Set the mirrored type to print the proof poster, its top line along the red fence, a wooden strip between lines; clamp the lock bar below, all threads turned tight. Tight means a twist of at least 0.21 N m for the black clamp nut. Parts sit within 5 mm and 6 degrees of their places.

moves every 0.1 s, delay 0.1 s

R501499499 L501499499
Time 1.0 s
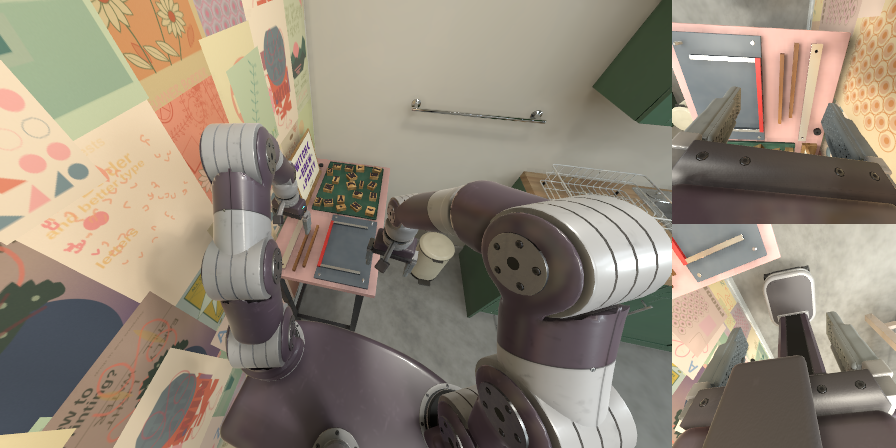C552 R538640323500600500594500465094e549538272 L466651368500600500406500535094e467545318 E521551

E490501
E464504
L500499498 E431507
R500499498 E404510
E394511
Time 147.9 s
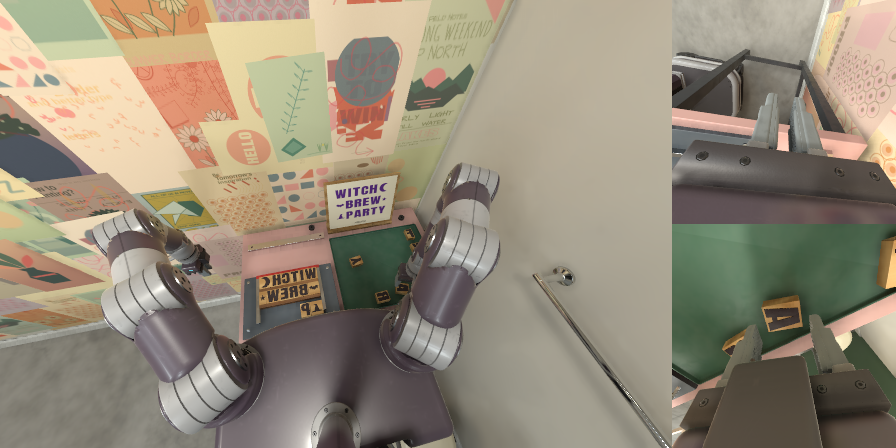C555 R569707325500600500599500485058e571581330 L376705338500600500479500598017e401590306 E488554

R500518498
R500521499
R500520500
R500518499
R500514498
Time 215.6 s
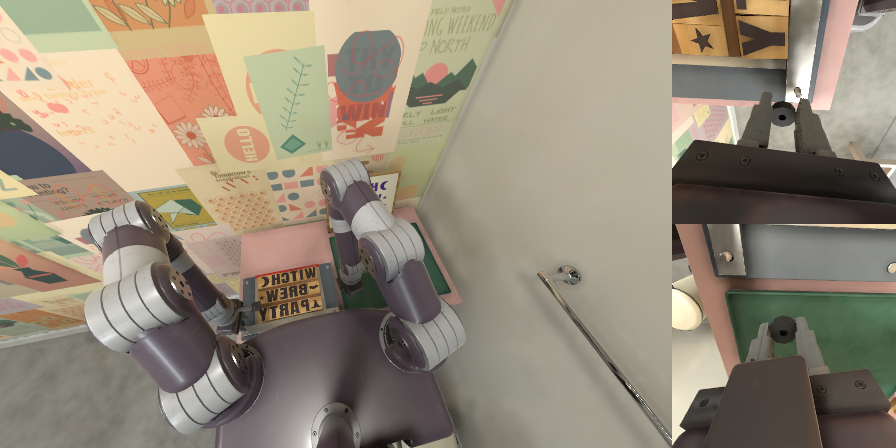C555 R510704316501600501459500591028e500579328 L420705287500600501512501401028e408580301 E488554

R461501459
R470500467
R480500477498499501500
R491500489 L501499500
R497500497
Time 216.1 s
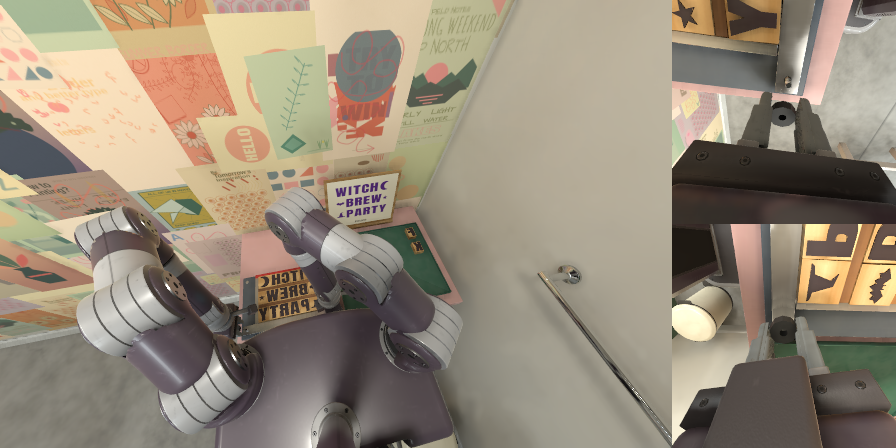C555 R496704301501600500459501591028e483580310 L419705286500600500515500401028e407581301 E488554

R500499500500500501500 L501499500500499500500
hold
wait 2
R501500499
R501500499 L502499499
hold
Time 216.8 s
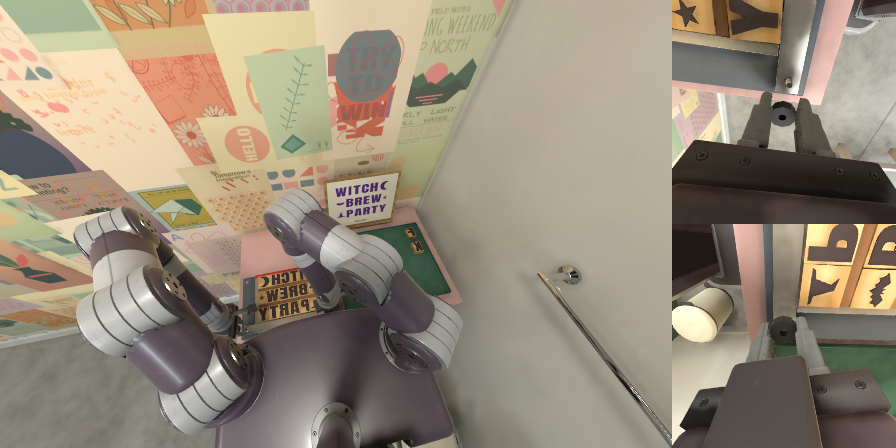C555 R496704301500600500458500591028e483580310 L419705286500600500515500401028e407581300 E488554

L502499499
hold
hold
R509502502 L510500500
R517504504 L518502500
R517505503 L518503501
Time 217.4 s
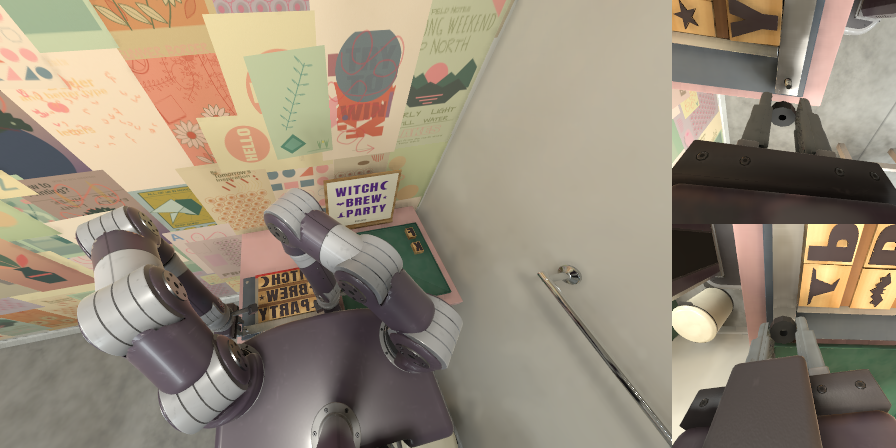C555 R498705302500600500458500591028e485582314 L422706286500600500515500401028e411582303 E488554

R511504502 L512503501
R505504500 L506504499
R501504499500498500500 L502504498501498500500
R500503499500486500500 L500503499501487500500
R501502500500472500500 L500502501500473500500
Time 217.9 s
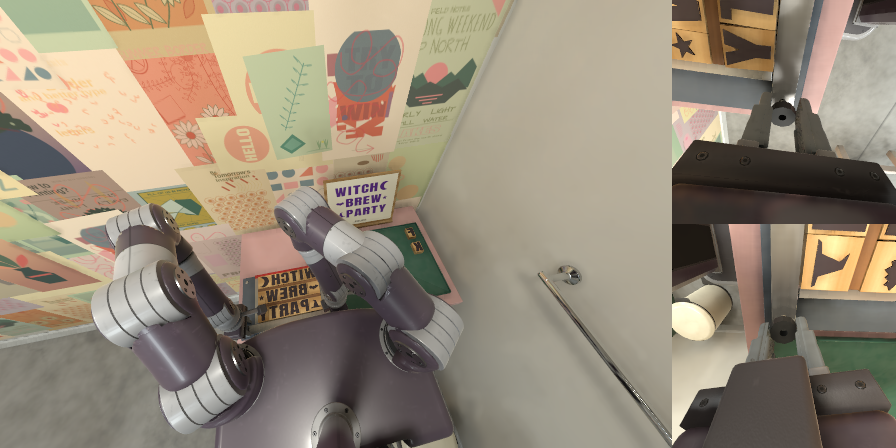C555 R502708303500600499455501590028e485585316 L426708286500600500519501402028e413585305 E488554

R501502501500461500500 L500501502500460500500
R500501501501454500500 L500501502500453500500
R499500500501450500500 L499500501500450500500
R499500499500452500500 L499500500500453500500
R500500500500470500500 L500499499500470500500
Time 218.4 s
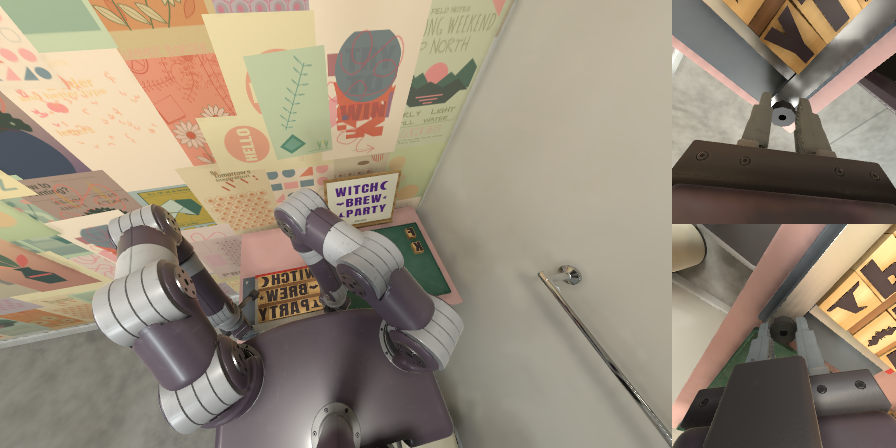C555 R501709303501600500405501532028e485585315 L425709287500600500582500443028e413585305 E488554

R501499500500489501500 L501499499500488500500
R501499499
R501499499500500500500
hold
hold
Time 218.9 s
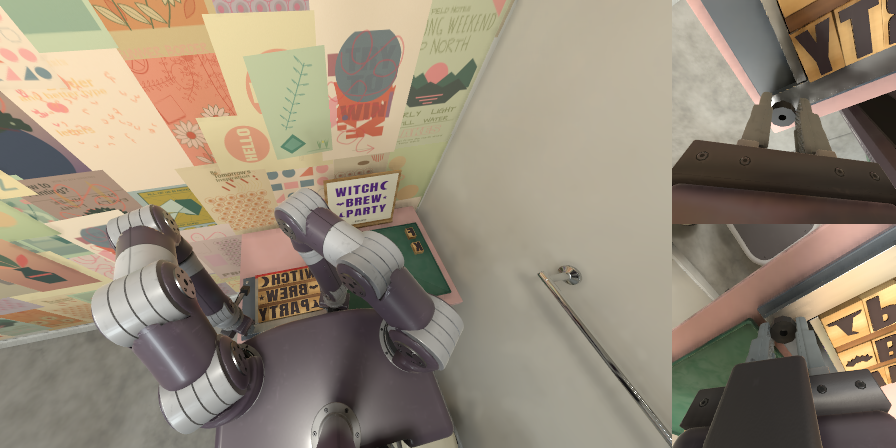C555 R501709303500600500401500515028e485585315 L425709287500600500591500459028e412585305 E488554

hold
hold
R502500499
R503501499
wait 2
R502501499 L501501499
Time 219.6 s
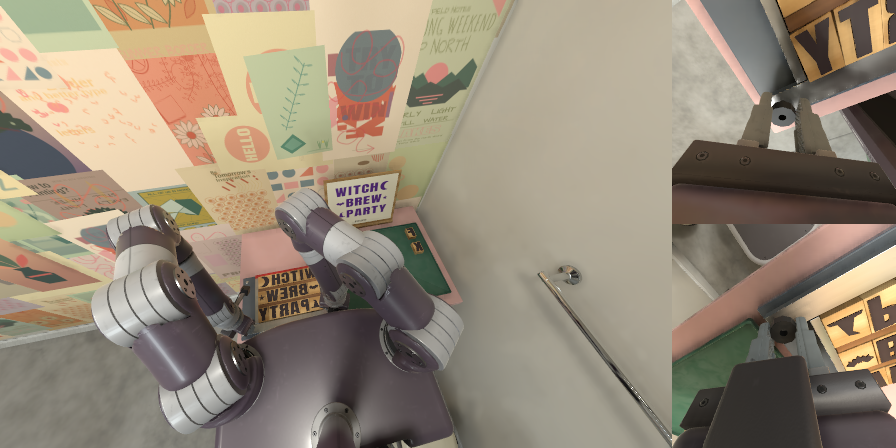C555 R501709303500600500401500515028e486585316 L425709287500600500591500459028e413585305 E488554

R502504500 L502503500
R502505500 L502504500
R503504500500503500500 L502503499500504501500
R504502499500523500500 L503502498500524500500
R504502499500546499500 L504502497500546500500
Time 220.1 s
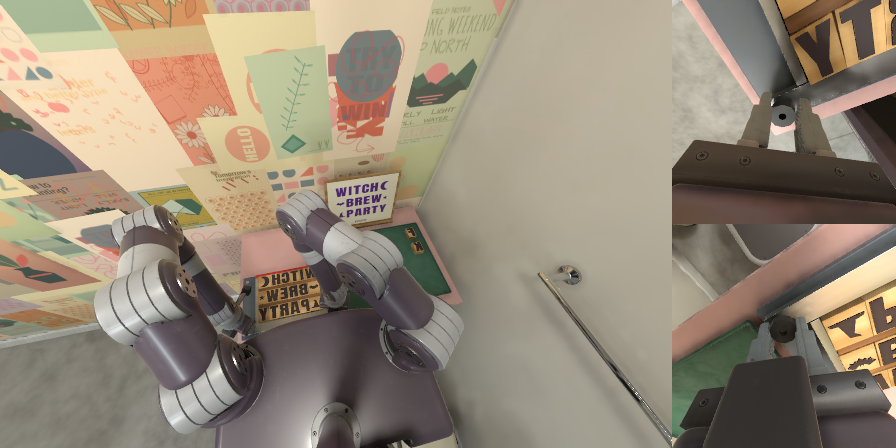C555 R501710304500600500402500520028e486587317 L425710288499600500589501454028e414587306 E488554

R504501498500557499504 L504502497500557500500
R504501498500559499500 L503502496499559500500
R503501498500559499500 L502502496499559500500
R503501498500559500500 L502502496500560500500
R502501498500560500500 L501501497500560499500
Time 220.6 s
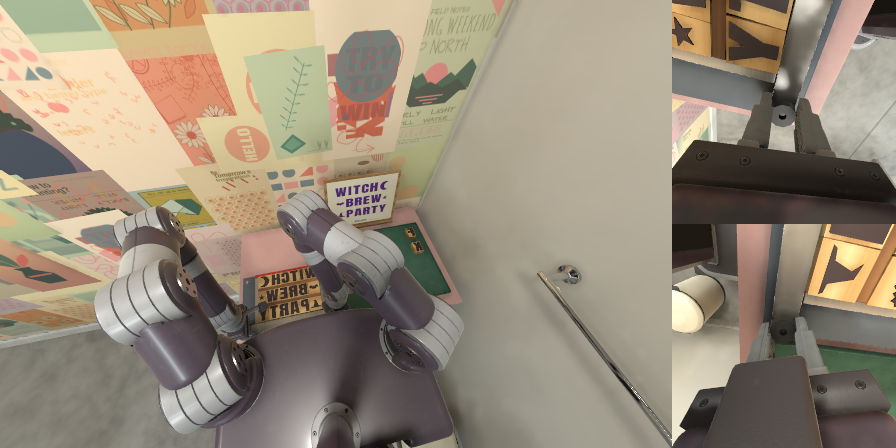C555 R502710303500600500466500594027e486587317 L426711286499600501506501400027e413587306 E488554

R501501499500560500500 L500501497500559500504
R501501499500560500500e496503500 L499501498500559500500
R501501500500560500500 L499501498499560500500
R500501500500560500500 L499501499499560500500
R500501501500560500500 L499501500500559500500
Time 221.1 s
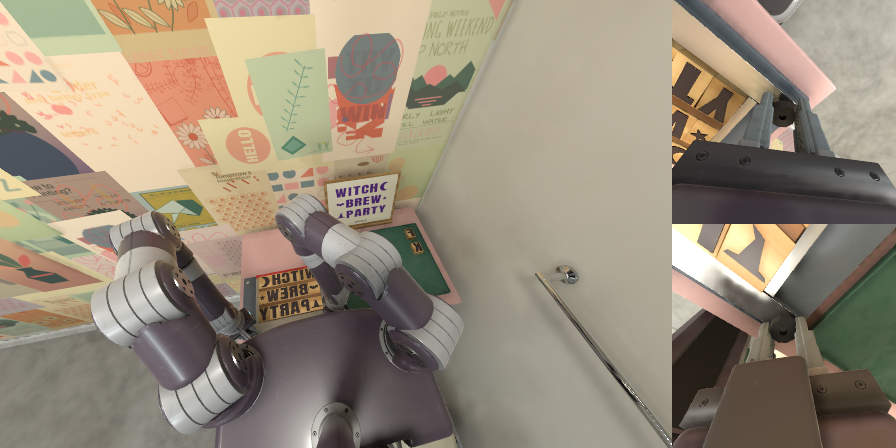C555 R502712302500600500567500574027e485590317 L425712285500600501415501448027e411589305 E488554

R500501502500560500500 L499501501500559500500
R501501502500560500500 L499501501500560501500
R501501503500560500500 L499501502500560501500
R501501503500560500500 L500501503500559500500
R502501504501560500500e500500499 L500501503500559500500e496502502
